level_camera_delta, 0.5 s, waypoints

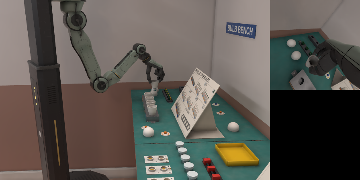R 128 456 1825, 1 100 1, 90 -2 44, 48, tips 19 23 149, 31 90 150, 8 90 150, -14 52 67. Base. Camera 593, 0 28 96, 100 2 0

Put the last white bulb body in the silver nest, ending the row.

R448514459500502502486t500512497i499494499m500494498r500500500 B500500500
